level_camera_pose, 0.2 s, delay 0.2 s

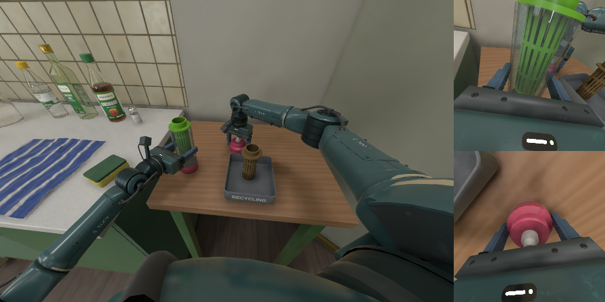R 53 452 557, 1 100 1, -84 1 55, 86. L -151 357 437, 50 12 86, 86 -1 -50, 72. Base. Head -22 41. Camera 467, 0 66 76, 100 0 0
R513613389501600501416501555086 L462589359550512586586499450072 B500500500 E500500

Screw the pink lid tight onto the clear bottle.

R513612389501600501415501553077 L462589359550512586586499449066
